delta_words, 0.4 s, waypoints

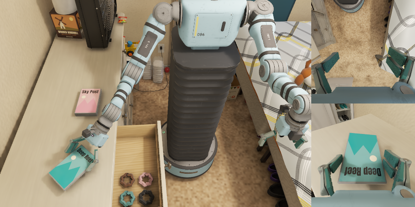R -312 846 433, -58 55 -60, -76 -10 64, 105. L 458 772 459, 0 100 0, 100 0 1, 120. Camera 1087, 0 76 65, 100 1 0

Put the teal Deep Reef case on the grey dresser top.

R right 4 down 26 near 36 ccw 3 close 15 L up 1 tipaway 0
